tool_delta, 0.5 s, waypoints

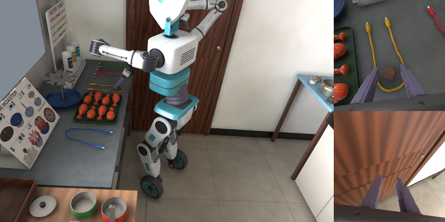R 199 594 1977, 35 71 61, 86 1 -50, 36. L -267 935 1592, -53 85 5, 10 0 99, 53. Base. Camera 1793, 6 58 81, 100 -10 0

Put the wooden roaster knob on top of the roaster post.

R500500500499500500500 L497500509500500500500 B500500500
